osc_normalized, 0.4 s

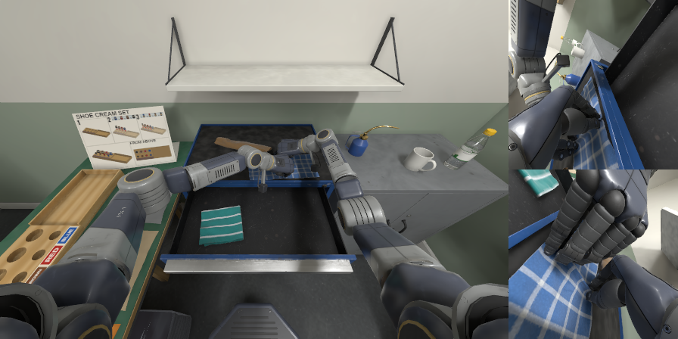R 720 -121 976, 49 18 -85, -3 98 18, 0, tips 12 38 125, 17 50 125, 3 51 127, -13 47 122, -28 49 109. L 609 -126 976, 43 -13 -90, -3 99 -16, 0, tips 13 -41 126, 19 -53 126, 3 -52 127, -13 -47 121, -28 -48 109. Base. Head 0 46. Camera 115 0 1518, 70 0 -72, 0 -100 0

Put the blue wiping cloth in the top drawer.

[0.002, -0.001, 0.099, 0.000, 0.000, 0.000, 1.00, -0.006, -0.073, 0.034, 0.006, 0.037, 0.014, -0.003, 0.021, 0.010, 0.000, 0.000, 0.000, 0.000, 0.000, 0.000, -0.001, 0.004, 0.099, 0.000, 0.000, 0.000, 1.00, 0.000, 0.000, 0.000, 0.000, 0.000, 0.000, 0.000, 0.000, 0.000, 0.000, 0.000, 0.000, 0.000, 0.000, 0.000, 0.000, 0.000, 0.000, 0.000, 0.000]
